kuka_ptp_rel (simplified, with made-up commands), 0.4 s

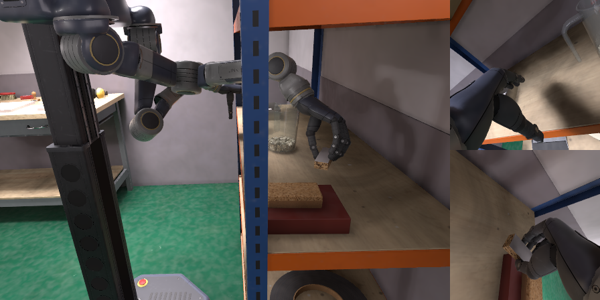R joints -51 71 81 81 -84 -53 -5, 598 -229 100, -7 -31 -95, 91 -40 6, 25, tips 15 27 124, 21 67 125, 4 67 125, -13 62 121, -27 64 109. L joints -79 34 114 132 2 -67 -40, 424 293 89, 33 9 -94, -91 -24 -34, 96, tips 15 12 123, 21 -106 124, 4 -106 125, -13 -107 122, -28 -104 102. Torso joints 687. Camera 384 -884 376, -3 93 -36, 100 2 -5

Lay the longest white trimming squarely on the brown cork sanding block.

R: PTP_REL {A1 2.72, A2 -0.90, A3 -3.43, A4 -2.45, A5 -12.23, A6 -10.42, A7 22.31}
R: GRIP(10.4)
R: SET_thumb({thumb_x -0.5, thumb_y -1.0, thumb_z 0.0})
R: SET_middle({middle_x -0.4, middle_y 0.9, middle_z -0.2})
R: SET_ring({ring_x 0.4, ring_y 1.0, ring_z 0.1})
L: PTP_REL {A1 0.17, A2 -0.06, A3 -0.27, A4 0.08, A5 -0.12, A6 -0.19, A7 0.12}
SET_torso({t1 -0.8})
